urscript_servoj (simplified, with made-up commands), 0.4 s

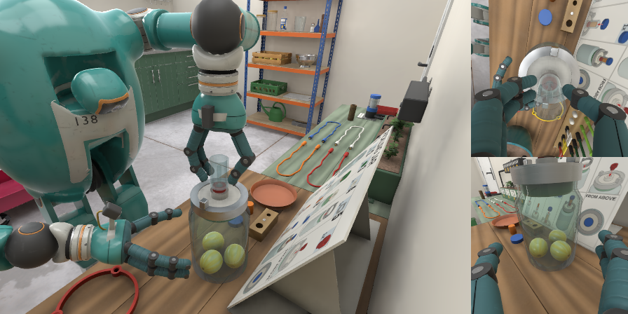R joints 23 50 -50 110 128 4 5, 446 -70 848, 63 75 -18, 77 -64 0, 126, tips 0 -75 145, 12 74 147, -12 74 147. L joints 96 28 -70 74 -90 93 76, 501 -6 982, 0 0 -100, 98 18 0, 34, tips 0 26 144, 12 -25 146, -12 -26 147. Torso joints 483. Base. Camera 740 -313 1221, -49 74 -47, 83 56 2
right: servoj([0.4000, 0.8798, -0.8724, 1.9198, 2.2373, 0.0669, 0.0941])
right: rq_move(0)
right: set_thumb([0.000, -0.075, 0.145])
right: set_index([0.012, 0.074, 0.147])
right: set_middle([-0.012, 0.074, 0.147])
left: servoj([1.6730, 0.4825, -1.2191, 1.2930, -1.5741, 1.6214, 1.3318])
left: rq_move(185)
left: set_thumb([0.000, 0.026, 0.144])
left: set_index([0.012, -0.025, 0.146])
left: set_middle([-0.012, -0.026, 0.147])
set_torso([0.483])
set_base([0.000, 0.000, 0.0000])

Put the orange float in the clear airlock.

right: servoj([0.4000, 0.8791, -0.8729, 1.9189, 2.2374, 0.0668, 0.0941])
right: set_thumb([0.000, -0.076, 0.145])
left: servoj([1.7478, 0.5123, -1.1774, 1.2837, -1.5148, 1.6968, 1.3318])
left: rq_move(219)
left: set_thumb([0.000, 0.020, 0.143])
left: set_index([0.012, -0.020, 0.145])
left: set_middle([-0.012, -0.019, 0.145])
set_base([0.000, 0.000, -0.0001])
